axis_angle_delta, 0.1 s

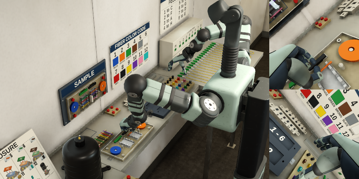R 428 -291 178, 0 1 -100, 100 0 0, 81, tips 13 -10 103, 18 89 104, 3 90 105, -11 90 102. L 475 147 30, 3 -24 -97, -100 7 -4, 0, tips 15 -30 90, 15 -49 92, 5 -36 61, -8 -34 55. Base. Camera -364 1410 1194, 46 -72 -52, -85 -52 -2

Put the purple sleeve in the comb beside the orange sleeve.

right position: 0.0 0.0 0.0
left position: 2.0 1.0 0.5; rotation: 0.11 -0.12 -0.99 15.2; gripper: 0.0; thumb: -0.1 0.0 0.0; index: 0.0 0.0 0.0; middle: 0.0 -0.1 0.1; ring: 0.0 0.0 0.1
base: 0.0 0.0 0.0
